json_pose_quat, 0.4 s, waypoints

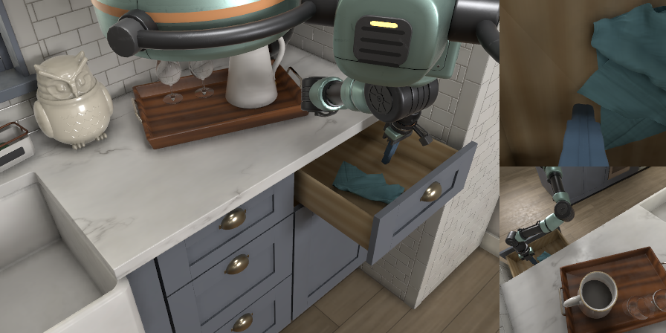R 471 35 795, 11 18 -98, -85 53 0, 0. Camera -714 -56 1695, 71 33 -63, 39 -92 -4
{"arm": {"position": [0.471, 0.035, 0.795], "rotation": [0.092, -0.483, 0.869, 0.052], "gripper": 0.000}}

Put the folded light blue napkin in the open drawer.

{"arm": {"position": [0.478, 0.046, 0.740], "rotation": [0.156, -0.405, 0.898, 0.071]}}
